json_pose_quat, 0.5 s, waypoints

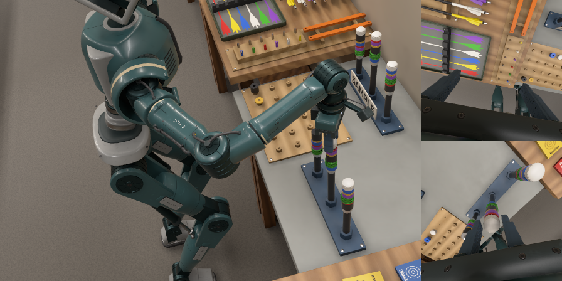R 464 -458 1045, 1 1 -100, -57 -82 -1, 36. L 508 303 1176, 0 0 -100, 0 -100 0, 110. Base. Camera 139 -1327 2049, 3 70 -72, 97 -20 -16
{"right": {"position": [0.464, -0.458, 1.045], "rotation": [0.005, -0.954, 0.301, -0.002], "gripper": 0.036}, "left": {"position": [0.508, 0.303, 1.176], "rotation": [0.000, 1.000, 0.000, 0.000], "gripper": 0.110}, "base": [0.000, 0.000, 0.000]}

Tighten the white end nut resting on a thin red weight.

{"right": {"position": [0.463, -0.459, 1.045], "rotation": [0.001, -0.975, -0.223, -0.006]}}
